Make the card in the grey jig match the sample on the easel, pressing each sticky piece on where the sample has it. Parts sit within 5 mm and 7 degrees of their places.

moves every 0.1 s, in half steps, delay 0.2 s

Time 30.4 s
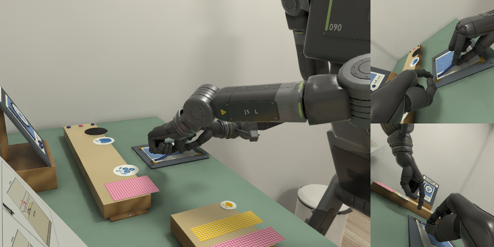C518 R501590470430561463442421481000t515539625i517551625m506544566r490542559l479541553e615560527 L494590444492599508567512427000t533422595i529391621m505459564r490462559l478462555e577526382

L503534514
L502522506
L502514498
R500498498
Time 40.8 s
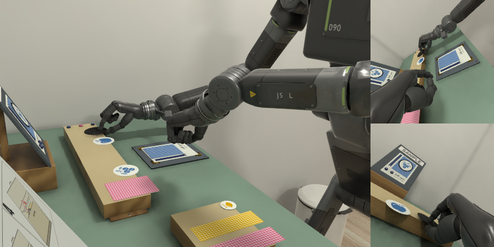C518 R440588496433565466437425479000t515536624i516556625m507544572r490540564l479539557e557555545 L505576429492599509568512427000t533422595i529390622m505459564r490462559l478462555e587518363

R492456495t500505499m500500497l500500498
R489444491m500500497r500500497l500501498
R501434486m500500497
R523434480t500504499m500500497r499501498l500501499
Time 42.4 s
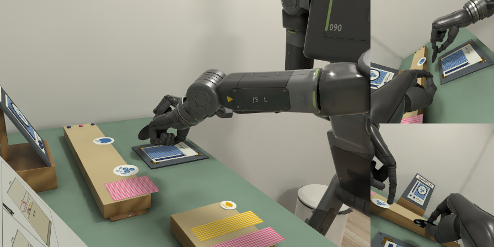C518 R484578476431563464440423480000t515539624i517553624m507545565r490542558l479541552e600564532 L493580435492599509567512427000t533422595i529390622m505459564r490462559l478462555e579520373

R518514505 L486502505
hold
R502498498
hold
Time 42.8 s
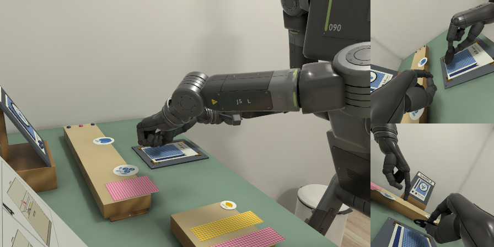C518 R490583478431563464440423480000t515539624i517553624m507545565r490542558l479541552e606562534 L487582438492599509567512427000t533422595i529390622m505459564r490462559l478462555e574521382

hold
hold
hold
R500498498
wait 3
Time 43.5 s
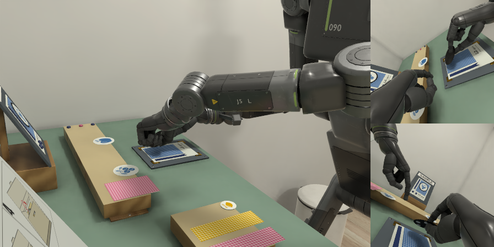C518 R490583478431563464440423480000t515539624i517553624m507545565r490542558l479541552e606562534 L487582438492599509568512427000t533422595i529390622m505459564r490462559l478462555e574521382

R502510500498500500500t501504499 L503504512
R504520502 L504510526
R506532504496502498500 L508522553
R510534505496502498500 L509530569
R512532505 L512536583
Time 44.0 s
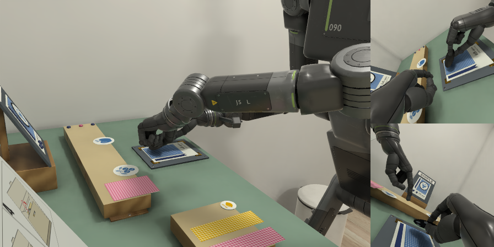C518 R490586479431563463440423481000t515539624i517553624m507545565r490542558l479541552e606562534 L488584441492599509568512427000t533422595i529390622m505459564r490462559l478462555e574522383

R512526505 L511538579e488514555
L510540563e491514551
L507542541
R502500498 L505536520
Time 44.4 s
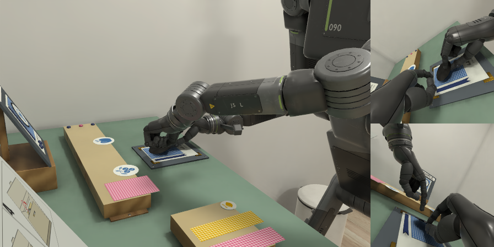C518 R492592480432563463439423483000t515539624i517553624m507545565r490542558l479541552e607562534 L489591457492599509567512427000t533422595i529390622m505459564r490462559l478462555e572525393

L502526506
Rt501506498i500497499 Li501500500
L504512498i501501500
hold
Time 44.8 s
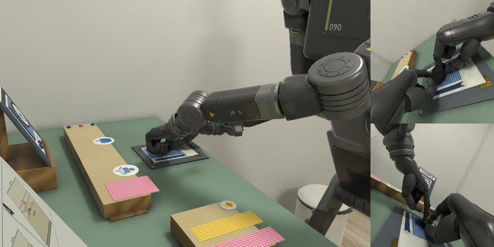C518 R492592480432563463439423482000t515538624i517553624m507545565r490542558l479541552e607562534 L490597461491599510568514428000t533422595i528388621m505459564r490462559l478462555e572528399

Li501503501
Li501505502
Rt500503499i500498500
R498496498t500499500i500499500 L502510498i501506502
R498494498i500501500
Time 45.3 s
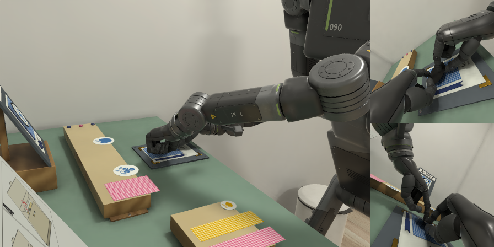C518 R492592480432563463439423482000t515538624i517553625m507545565r490542558l479541552e607562534 L490597461490599511568515428000t533422595i528387620m505459564r490462559l478462555e572529399

R498492498t500499500i500502500 Li501506502
Rt501499500i500504500 L504510498
Rt500499500i499504500
R502496500t501499499 Li501506503
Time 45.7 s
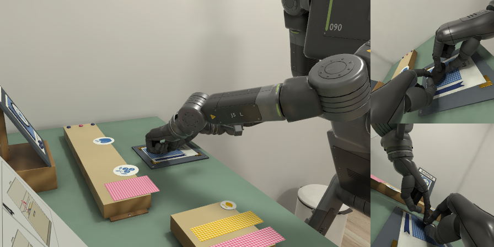C518 R492592480432563463439423482000t515535624i517554625m507545565r490542558l479541552e607562534 L489597461490599511568515428000t533422595i529388620m505459564r490462559l478462555e572529400

R506496500 Li501507503
R510496503t501501499i500501500 Li500508503
R512498505
R512498505t501503499 Li500508503
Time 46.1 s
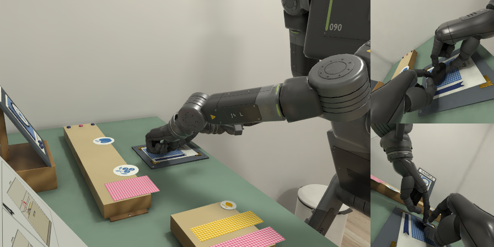C518 R492591480432563463439423482004t515532624i516557625m507545565r490542558l479541552e607562534 L489597461490599511568515428000t533422595i529388621m505459564r490462559l478462555e572529400

R510498505 L504512496
R510498503 Li499508503
R510498503t501504499
R510498503t500504499
